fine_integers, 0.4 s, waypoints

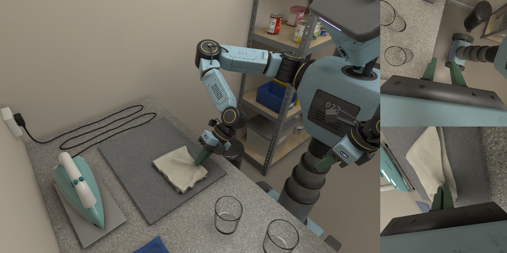R 484 -224 49, 62 -14 -77, -76 16 -63, 3. L 313 97 217, 1 -34 -94, -100 -4 0, 33. Camera 860 214 706, -47 -61 -64, -79 61 0
48412,-22406,4862,-16523,20348,-7309,273,31282,9705,21721,20724,-19908,3659,3333

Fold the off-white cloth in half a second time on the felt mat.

48022,-22300,4808,-16538,20351,-7305,370,31287,9712,21714,20723,-19910,3659,3333
